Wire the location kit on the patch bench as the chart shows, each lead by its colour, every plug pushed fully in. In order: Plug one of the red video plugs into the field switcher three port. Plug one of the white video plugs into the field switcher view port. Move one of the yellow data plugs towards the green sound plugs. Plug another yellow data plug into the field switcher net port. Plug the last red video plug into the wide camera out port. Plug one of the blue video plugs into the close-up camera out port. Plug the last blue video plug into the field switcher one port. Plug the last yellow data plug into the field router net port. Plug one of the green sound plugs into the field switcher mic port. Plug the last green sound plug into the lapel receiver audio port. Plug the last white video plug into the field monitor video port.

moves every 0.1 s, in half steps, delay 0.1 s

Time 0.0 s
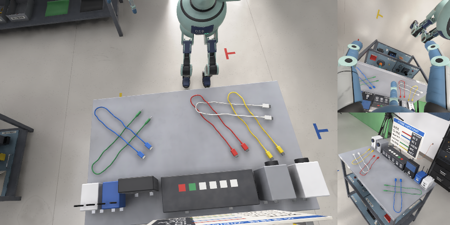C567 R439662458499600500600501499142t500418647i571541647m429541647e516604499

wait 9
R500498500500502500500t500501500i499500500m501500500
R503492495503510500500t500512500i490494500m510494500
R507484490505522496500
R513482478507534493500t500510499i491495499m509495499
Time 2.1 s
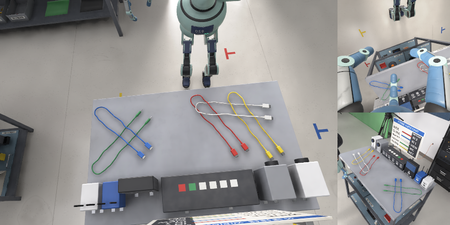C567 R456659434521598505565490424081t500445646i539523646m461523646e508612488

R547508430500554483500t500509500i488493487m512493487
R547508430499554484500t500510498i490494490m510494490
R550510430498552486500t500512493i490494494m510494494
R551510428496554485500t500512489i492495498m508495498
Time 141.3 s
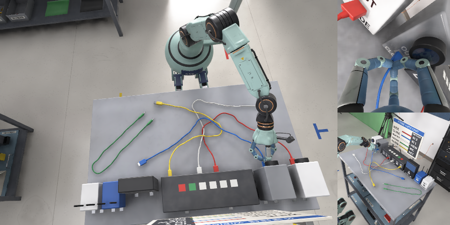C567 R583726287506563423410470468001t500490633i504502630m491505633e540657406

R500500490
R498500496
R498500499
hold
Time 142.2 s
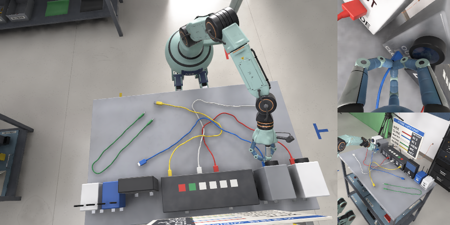C567 R583726287506563423410470469001t500490633i505503631m492506633e539656407

R499492512t500491499i511506502m491503499
R498486513500502500500t500494501i507505502m492503501
R483478517502510501500t500495501i506504501m494503501
R463470520503518502500t500497500i504503500m497502500
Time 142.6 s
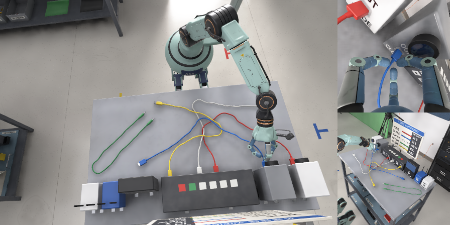C567 R582723290504563423409470471019t500482633i514508633m484509633e538654409

R434468517503524502500
R410472509506526502500t500498500i502501500m498501500
R396478504506526502500m499501500
R394484503506526502500t500499500i501500500m499501500
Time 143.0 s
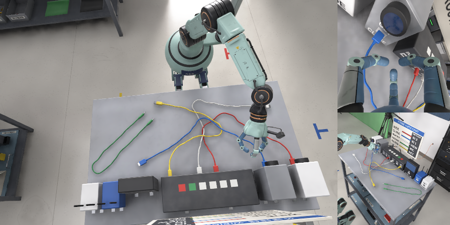C567 R563717293489566425406470487024t500480633i517510632m482510633e533649414

R392488499506526502500t500499500
R392492496503526502500t500499500i501501500m499501500
R392496496503524502500t500499500
R392498499506524502500t500499500i501501500
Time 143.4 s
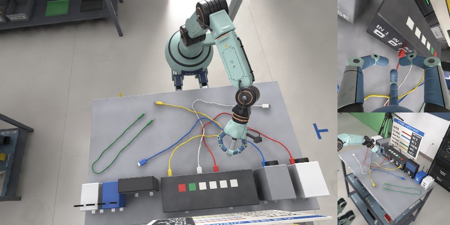C567 R539715293475568431405469504027t500479633i518511633m482511633e528648415

R394500498506524502500m499500500
R394502498504524501500t500499500i501500500
R392506499506524499500m499500500
R394508498506524499500i501500500
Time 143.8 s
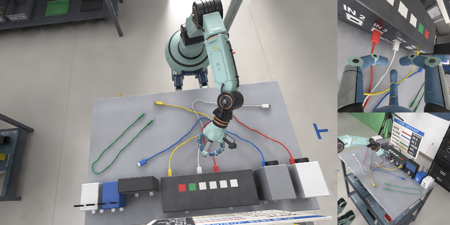C567 R515716292464571439407469519028t500478632i519511633m481511633e524648413

R394510498504524501500
R392512499504524501500
R395514499506524499500
R394518498506524499500
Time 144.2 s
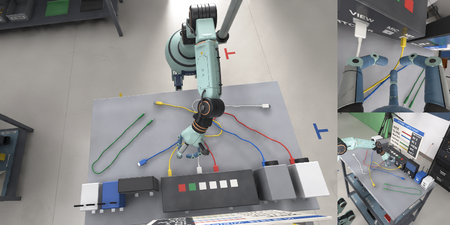C567 R492718292455574450411469534029t500478632i520511633m480511633e519652408

R394520498504524498500
R397524500504524498500
R405528499506524499500
R418530498506524499500
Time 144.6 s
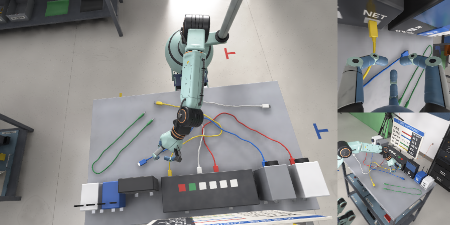C567 R469724292448576461418469548029t500478632i520511633m480511633e513658401

R439530496503520500500
R459526495501516498500
R481516496
hold
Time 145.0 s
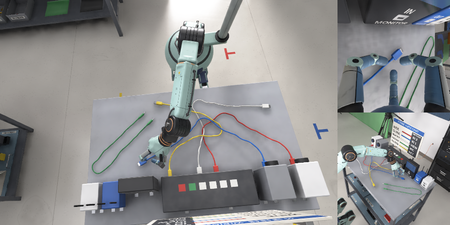C567 R459729291445578469424469557029t500478632i520511633m480511633e509664395

hold
hold
hold
R498502499502502501500t500501499i498499499m502499499
R494504498t500504498i495497497m505497497
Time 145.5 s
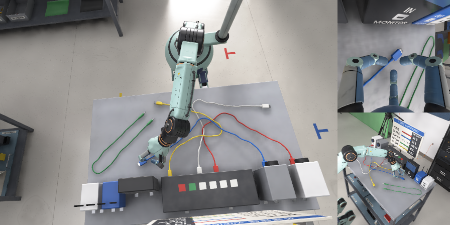C567 R459729291445578469424469557029t500478632i520511633m480511633e509664394

R492506497t500501500i498499499m502499499
R491506499500502500500t500503499i496498498m505498498
R492508497t500502502i499500502m501500502
R492508497500502500500t500501500i498499500m502499500
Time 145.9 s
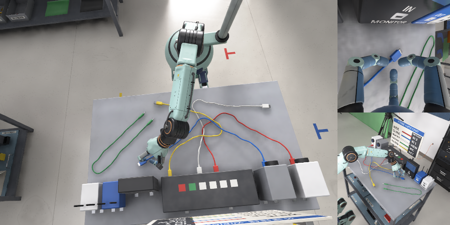C567 R457730291444578470425468558021t500480631i516509631m485509631e508666393

R492506497t500500501i501501502m499500502
R492506497i500500501
R493508495
R495508497
